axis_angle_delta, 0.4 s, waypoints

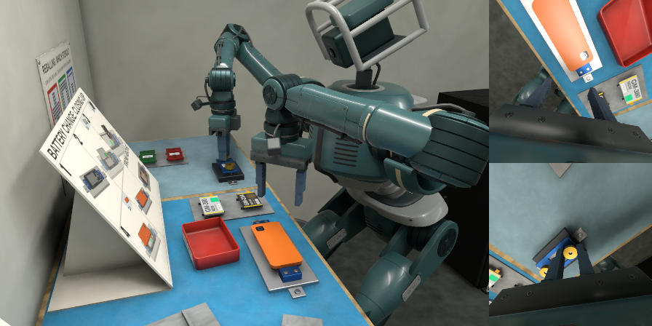R 298 -231 46, -1 -1 -100, -71 -70 1, 24. L 347 105 81, 1 0 -100, 53 -85 0, 70. Base. Camera 755 670 442, -46 -80 -39, -86 50 -1

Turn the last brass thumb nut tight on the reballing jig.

right position: 0.0 0.0 0.0; rotation: -0.01 -0.01 -1.00 51.0; gripper: 1.8
left position: 0.0 0.0 0.0
base: 0.0 0.0 0.0
